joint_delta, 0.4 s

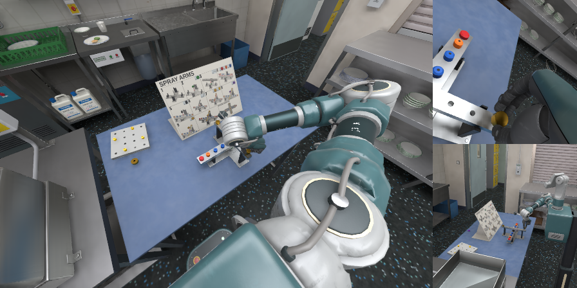R joints 80 80 -105 137 -125 109 -23, 311 -351 130, 1 0 -100, -13 -99 0, 16, tips 14 29 125, 24 60 126, 6 61 125, -10 43 56, -22 42 51. Torso joints 797. Base. Head -35 54. Camera 112 -47 648, 48 -33 -81, -57 -82 0

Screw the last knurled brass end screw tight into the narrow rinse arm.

R482493490490481482510485t501510498i499494498m501497498r500500499l500500500 B500500500
